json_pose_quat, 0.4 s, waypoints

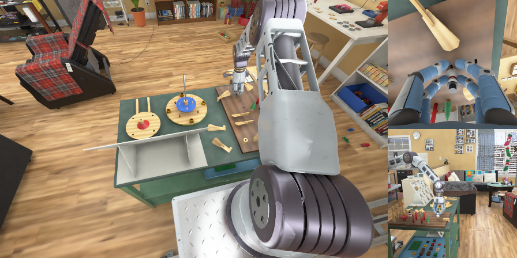R 894 -256 49, -3 -14 -99, 97 -26 0, 11, tips 18 -14 146, 18 13 146, -18 16 147, -18 -16 147. Base. Camera 230 174 703, 55 -13 -82, -22 -98 0
{"arm": {"position": [0.894, -0.256, 0.049], "rotation": [0.045, 0.791, 0.608, -0.056], "gripper": 0.011, "thumb": [0.018, -0.014, 0.146], "index": [0.018, 0.013, 0.146], "middle": [-0.018, 0.016, 0.147], "ring": [-0.018, -0.016, 0.147]}, "base": [0.000, 0.000, 0.000]}

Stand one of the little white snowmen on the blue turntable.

{"arm": {"position": [0.894, -0.256, 0.053], "gripper": 0.013, "thumb": [0.018, -0.015, 0.146], "index": [0.018, 0.015, 0.147], "middle": [-0.018, 0.013, 0.147], "ring": [-0.018, -0.015, 0.147]}}
